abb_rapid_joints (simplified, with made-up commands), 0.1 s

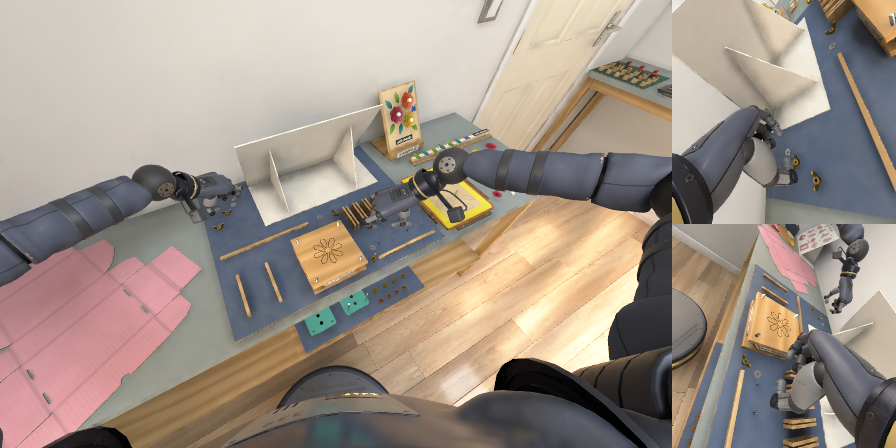R joints 87 57 -109 102 120 -42 -67, 481 -182 110, 8 5 -100, 0 100 5, 19, tips 17 22 106, 17 70 107, 6 43 74, -10 40 66, -21 39 59. L joints 70 51 -87 87 74 -36 -15, 629 239 92, 21 12 -97, -64 77 -4, 19, tips 16 -23 106, 17 -70 108, 6 -44 75, -10 -40 66, -22 -39 60. Torso joints 729. Base. Head -8 53. Camera 123 -10 631, 59 -8 -80, -13 -99 0
T_ROB_R: MoveAbsJ [87.1,56.7,-109.2,101.6,120.1,-41.9,-66.6], v10, fine, tool0;
T_ROB_R: g_MoveTo 19.4;
T_ROB_R: Set_thumb [16.6,22.4,106.1];
T_ROB_R: Set_index [17.0,70.2,107.3];
T_ROB_R: Set_middle [6.2,43.4,74.4];
T_ROB_R: Set_ring [-9.9,40.1,66.1];
T_ROB_R: Set_little [-21.1,39.1,59.3];
T_ROB_L: MoveAbsJ [70.2,51.1,-87.0,86.9,74.1,-35.9,-15.1], v10, fine, tool0;
T_ROB_L: g_MoveTo 19.1;
T_ROB_L: Set_thumb [16.4,-22.8,106.4];
T_ROB_L: Set_index [17.1,-70.1,108.0];
T_ROB_L: Set_middle [6.1,-43.7,74.8];
T_ROB_L: Set_ring [-10.1,-40.1,66.5];
T_ROB_L: Set_little [-21.6,-39.1,59.8];
Set_torso [728.7];
Set_base [0.0,0.0,0.0];
Set_head [-7.7,53.3];

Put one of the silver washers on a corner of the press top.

T_ROB_R: MoveAbsJ [83.3,53.1,-105.2,95.8,124.1,-50.6,-81.3], v300, fine, tool0;
T_ROB_R: g_MoveTo 16.4;
T_ROB_R: Set_thumb [16.8,23.8,106.3];
T_ROB_R: Set_index [17.0,67.2,107.3];
T_ROB_R: Set_middle [5.5,43.4,74.2];
T_ROB_R: Set_ring [-10.0,40.9,65.9];
T_ROB_R: Set_little [-21.1,39.1,58.2];
T_ROB_L: MoveAbsJ [69.4,47.3,-85.8,77.5,85.3,-34.6,-34.8], v400, fine, tool0;
T_ROB_L: g_MoveTo 21.0;
T_ROB_L: Set_thumb [17.4,-21.8,106.4];
T_ROB_L: Set_index [17.1,-70.1,107.0];
T_ROB_L: Set_middle [6.1,-43.7,73.7];
T_ROB_L: Set_ring [-10.2,-40.9,65.9];
T_ROB_L: Set_little [-20.6,-39.1,59.8];
Set_head [-7.5,53.3];
